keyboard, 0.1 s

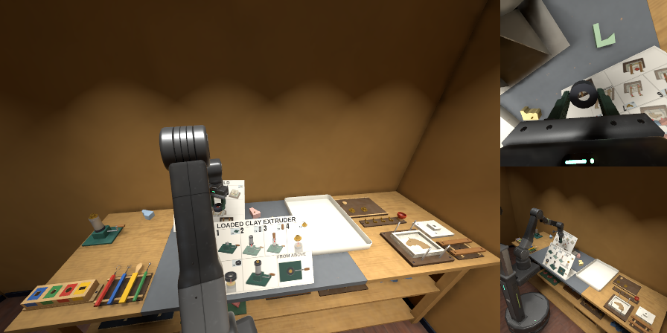R -164 570 671, 0 100 1, -94 0 35, 51. Base. Camera 796, 0 45 89, 100 0 0

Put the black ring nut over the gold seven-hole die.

> x10 B 6 29 -0.1
